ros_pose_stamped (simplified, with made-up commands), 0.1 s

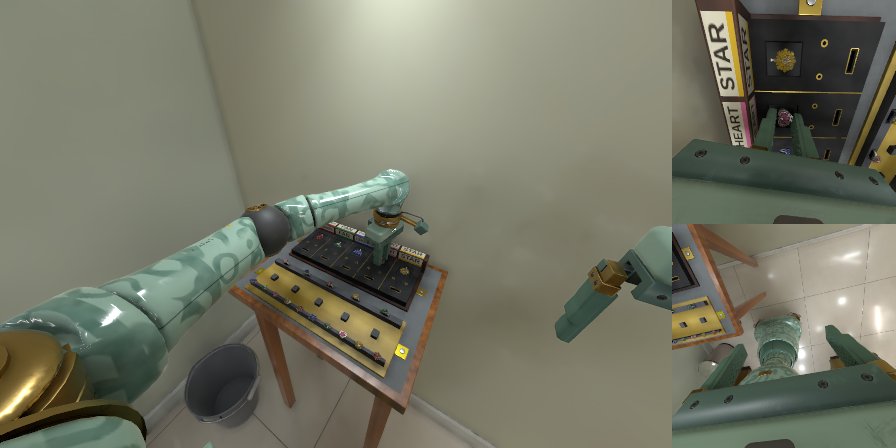R 418 -145 214, 0 0 -100, 0 -100 0, 110. L 633 192 13, 0 0 -100, -98 21 0, 22. Base. Head 32 34. Camera 173 48 435, 70 45 -55, 54 -84 0
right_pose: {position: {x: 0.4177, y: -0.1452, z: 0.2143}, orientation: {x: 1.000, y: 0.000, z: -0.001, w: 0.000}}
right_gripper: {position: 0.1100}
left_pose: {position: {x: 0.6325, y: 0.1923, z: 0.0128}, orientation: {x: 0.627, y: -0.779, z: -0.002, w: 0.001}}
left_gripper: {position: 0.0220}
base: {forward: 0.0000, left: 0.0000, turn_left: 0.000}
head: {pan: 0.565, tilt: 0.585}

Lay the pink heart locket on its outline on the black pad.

right_pose: {position: {x: 0.4175, y: -0.1451, z: 0.2144}, orientation: {x: 1.000, y: 0.000, z: 0.000, w: 0.000}}
left_pose: {position: {x: 0.6331, y: 0.1922, z: 0.0111}, orientation: {x: 0.626, y: -0.779, z: -0.001, w: 0.001}}
left_gripper: {position: 0.0370}
